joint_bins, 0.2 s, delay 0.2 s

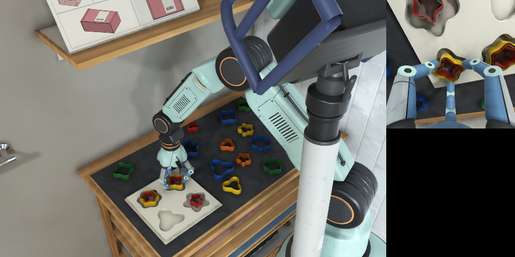R joints -14 38 100 -2 37 -30, 492 125 904, 0 0 -100, 70 71 0, 52, tips 0 -34 147, 30 17 146, -29 17 146. Torso joints 312. Base. Camera -254 628 1823, 62 -49 -62, -64 -77 -3

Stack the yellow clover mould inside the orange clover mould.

128 128 128 128 128 128 98 128 124 128 132 130 129 123 130 129 128 128 128 128
